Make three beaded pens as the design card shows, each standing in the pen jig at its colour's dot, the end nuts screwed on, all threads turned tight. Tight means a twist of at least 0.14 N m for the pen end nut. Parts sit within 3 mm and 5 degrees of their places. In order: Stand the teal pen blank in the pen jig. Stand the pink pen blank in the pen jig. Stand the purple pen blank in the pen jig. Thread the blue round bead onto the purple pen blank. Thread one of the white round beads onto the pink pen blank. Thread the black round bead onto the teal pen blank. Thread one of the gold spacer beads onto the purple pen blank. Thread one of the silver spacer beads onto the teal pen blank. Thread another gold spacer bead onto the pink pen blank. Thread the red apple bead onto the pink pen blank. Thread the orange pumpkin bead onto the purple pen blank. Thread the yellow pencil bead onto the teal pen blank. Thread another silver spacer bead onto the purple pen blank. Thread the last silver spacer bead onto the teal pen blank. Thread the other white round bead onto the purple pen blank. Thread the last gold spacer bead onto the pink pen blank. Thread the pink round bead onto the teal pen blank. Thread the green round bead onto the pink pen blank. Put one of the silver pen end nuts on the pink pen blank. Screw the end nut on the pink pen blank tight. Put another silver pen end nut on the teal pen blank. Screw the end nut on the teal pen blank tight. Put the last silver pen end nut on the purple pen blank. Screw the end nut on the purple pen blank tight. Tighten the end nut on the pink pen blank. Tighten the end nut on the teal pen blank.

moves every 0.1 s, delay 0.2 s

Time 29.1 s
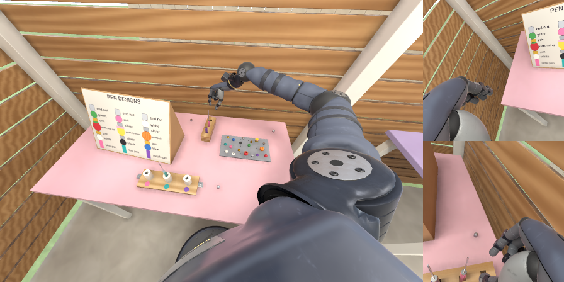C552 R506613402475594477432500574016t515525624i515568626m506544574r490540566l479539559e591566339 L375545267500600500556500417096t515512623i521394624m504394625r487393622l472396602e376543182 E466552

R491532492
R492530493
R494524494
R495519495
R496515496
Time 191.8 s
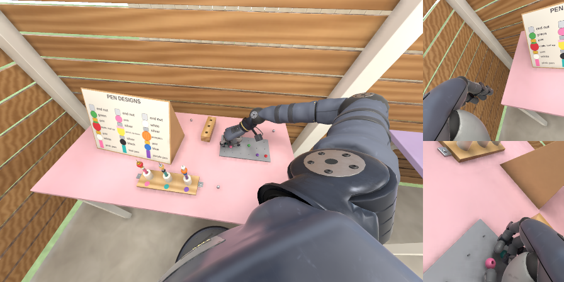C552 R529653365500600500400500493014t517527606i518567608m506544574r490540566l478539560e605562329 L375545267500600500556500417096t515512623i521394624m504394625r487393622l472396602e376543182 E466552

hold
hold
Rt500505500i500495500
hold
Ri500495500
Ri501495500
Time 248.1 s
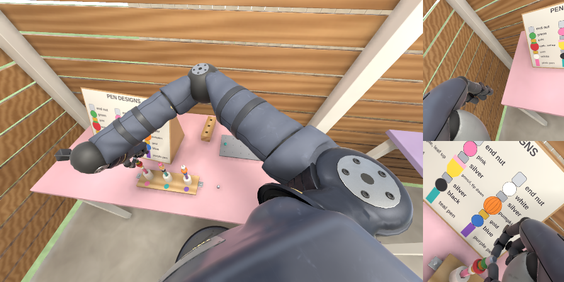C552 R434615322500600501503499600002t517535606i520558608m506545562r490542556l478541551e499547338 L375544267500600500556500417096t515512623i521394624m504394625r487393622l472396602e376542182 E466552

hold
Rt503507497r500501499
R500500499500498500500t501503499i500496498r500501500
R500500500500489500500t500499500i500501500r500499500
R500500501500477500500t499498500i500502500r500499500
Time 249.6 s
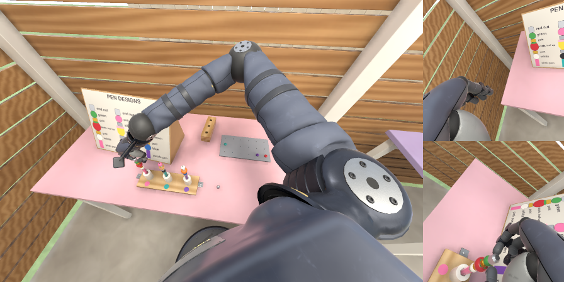C552 R433616323501600500402501519009t517530606i518564608m506544570r490541562l479539556e525538349 L375545267500600500556500417096t515512623i521394624m504394625r487393622l472396602e376542182 E466552

R498499501500472501500r500500502l500500502
R498500501500472501500r500500502e507532506
R499500500500472500500r500500502e504545505
R500501500500468500500l501500501e500551501
R499500499500462500500e488548495
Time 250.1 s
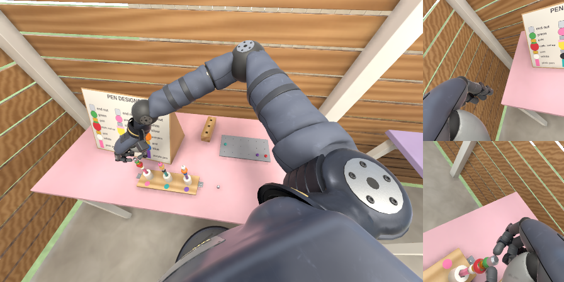C552 R432616323500600500408500462009t517530606i518564608m506544574r490541565l478539559e528547351 L375545267500600500556500417096t515512623i521394624m504394625r487393622l472396602e376543182 E466552

R499500499500456500500
R499500498500451500500
R498501497500448500500
R498500498500447500500e449498476
R499500498501448499500
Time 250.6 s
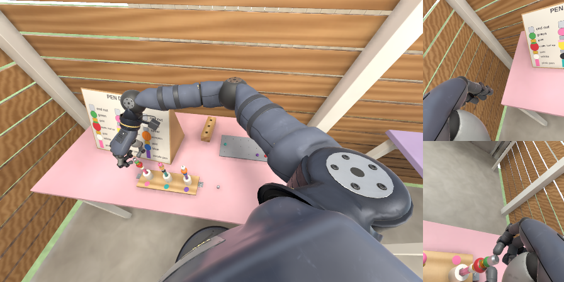C552 R432615322500600500460500408009t517530606i518564608m506544574r490541566l479539559e514563345 L375545267500600500556500417096t515512623i521394624m504394625r487393622l472396602e376542182 E466552

R500499498501448499500e451488468
R501500498501451500500
R500499500501461500500
R500500500502473499500
R500499501502486499500
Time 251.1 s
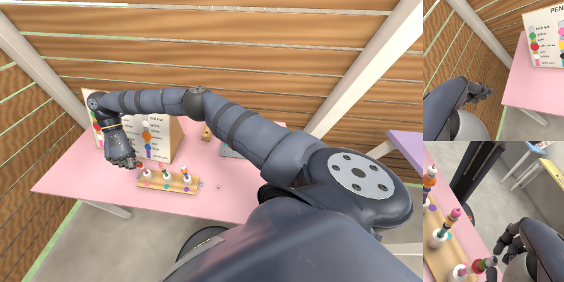C552 R432616321499600498543499410009t517530606i518564608m506544574r490541566l479539559e494560333 L375545267500600500556500417096t515512623i521394624m504394625r487393622l472396602e376542182 E466552

hold
R501500501
R501500500501500500500
hold
hold
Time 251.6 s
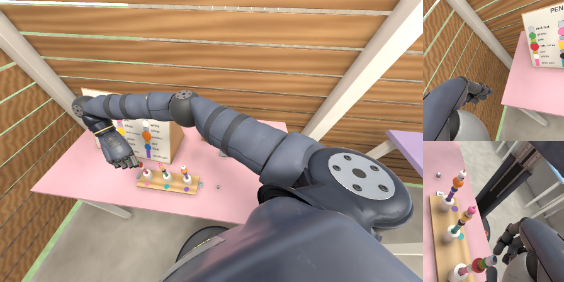C552 R432616321500600499564499423009t517530606i518564608m506544574r490541566l479539559e488559328 L375545267500600500556500417096t515512623i521394624m504394625r487393622l472396602e376542182 E466552

R500500501t501505500i501495500
R500500501500501500500
R500500501500503500500t500504500i500495500
R500500501500506500500t500502500i501495500
R500500501500513500500t500500498i500497498e509500508
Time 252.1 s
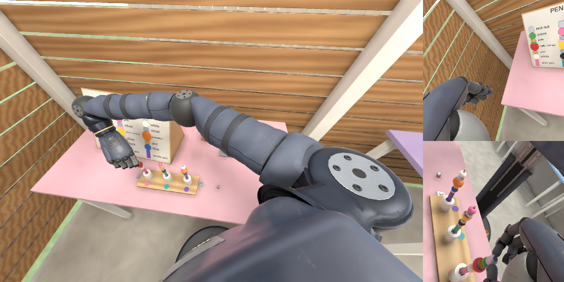C552 R432616321500600500562500422003t518534607i518560608m506544574r490541566l479539559e489559328 L375545267500600500556500417096t515512623i521394624m504394625r487393622l472396602e376542182 E466552

R500500501500523500500t501503497i501495497m500500497r500500497l500500498
R500501502500535501500t501506495i501493495e530501525
R501500502500545501500t501507496m500500497r500500497l501500497
R502499502500550500500m500500497r500500497l501500497
R501499502499552501500m500500497r500500497e550503529
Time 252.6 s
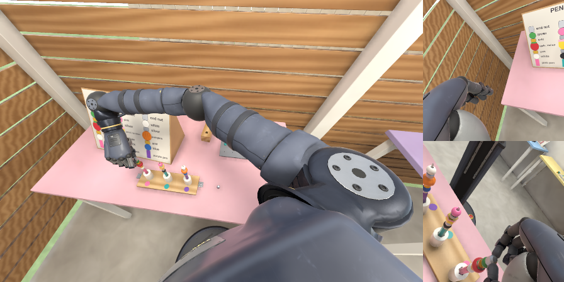C552 R431616322500600501526501403002t518534605i519558607m506544571r490541563l479539558e496559334 L375545267500600500556500417096t515512623i521394624m504394625r487393622l472396602e376542182 E466552

R501500502500552501500t501508497i501492497m500500497r500500497l500500498
R502500502500552501500m500500497r500500497l500500498
R502500501500548501500e538487515
R501500501500544501500t502509496i502491496m500500497r500501497l500501498e529472511
R501500501500539501500 Le500500500
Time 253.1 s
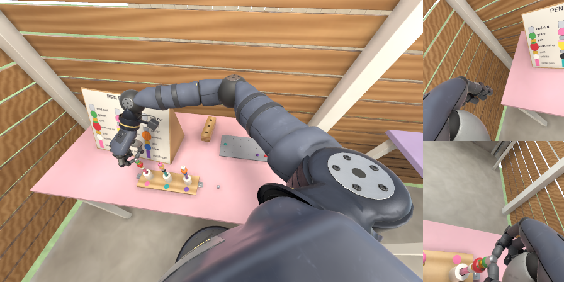C552 R432616323501600501436501423001t517535606i518557607m507544567r490540559l479539554e520559348 L375545267500600500556500417096t515512623i521394624m504394625r487393622l472396602e376542182 E466552

R502500500500534501500
R501500500500531501500m500501498r499501499l500501499e502468499
R502500500500530500500
R502501500499531500500
R501501499499532500500r500501499l500501499
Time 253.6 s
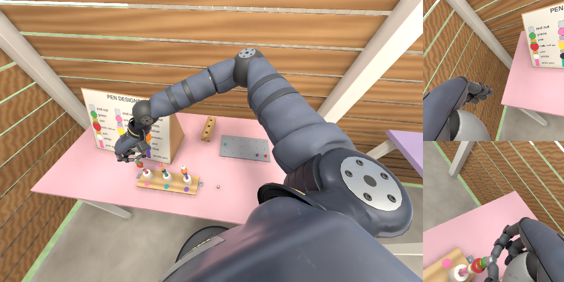C552 R432616323500600501401500483002t517535606i519557608m507545563r490542557l478541552e528541351 L375545267500600500556500417096t515512623i521394624m504394625r487393622l472396602e376542182 E466552

R501500500500532500500
R501500500500538500500e487505497
R501500500500546500500
R501500499501551499500
R501500499501553499500e458508484
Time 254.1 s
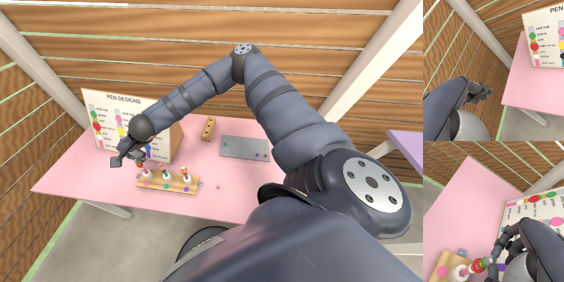C552 R433615323500600499412500548002t517535606i519557608m507545563r490542556l478542551e523541349 L375544267500600500556500417096t515512623i521394624m504394625r487393622l472396602e376542182 E466552

R500500499501553499500
R501500498500552499500e458511479
R501500498500544499500
R501500498501534499500
R501500499500521499500
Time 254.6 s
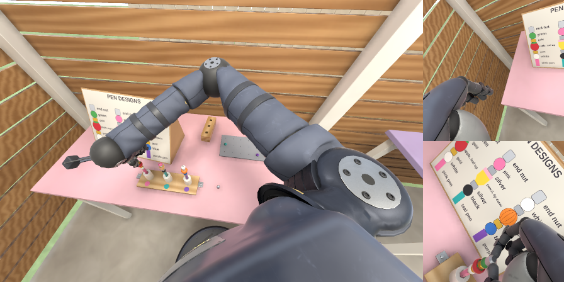C552 R434616323499600499478500598002t517535606i519557608m507545563r490542556l478542551e507546342 L375545267500600500556500417096t515512623i521394624m504394625r487393622l472396602e376543182 E466552

R501500499500509499500
hold
hold
Rt503508496i501492495
R499500500500497500500t501504498i500496498
